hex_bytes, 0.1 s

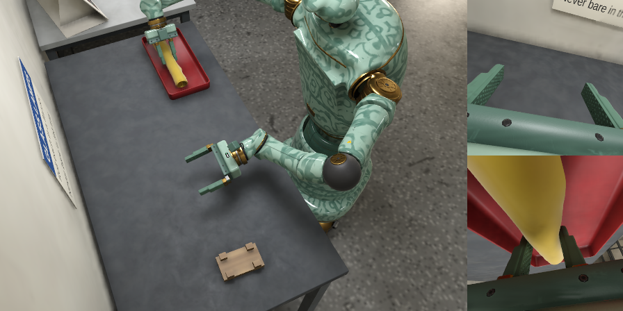R -241 1112 1206, 25 81 -53, 91 -1 42, 37. L -106 1047 649, -90 22 -37, -38 0 92, 110. Base. Camera 1149, 0 82 57, 100 0 0

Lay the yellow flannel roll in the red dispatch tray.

81A84B81E800800800B86800800800800800800000800800800
